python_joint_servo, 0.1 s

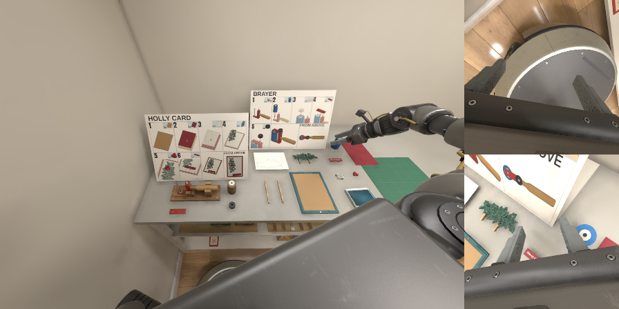R joints 85 87 -109 65 -36 36 -124, 455 -719 916, 56 29 -77, 45 -89 0, 57. L joints 18 -9 138 44 13 -39 -122, 114 251 378, 12 -23 -97, 36 -90 26, 110. Torso joints 752. Head -22 49. Camera 122 -29 1445, 61 -25 -75, -37 -93 0
right.servo_j([1.484, 1.522, -1.903, 1.135, -0.626, 0.628, -2.163])
right.gripper.move(0.057)
left.servo_j([0.306, -0.155, 2.414, 0.776, 0.234, -0.680, -2.130])
left.gripper.move(0.110)
torso.move(0.752)
head.move(-0.381, 0.849)

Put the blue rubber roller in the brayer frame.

right.servo_j([1.555, 1.476, -2.076, 0.997, -0.510, 0.723, -2.108])
left.servo_j([0.298, -0.148, 2.414, 0.753, 0.231, -0.668, -2.128])
torso.move(0.754)
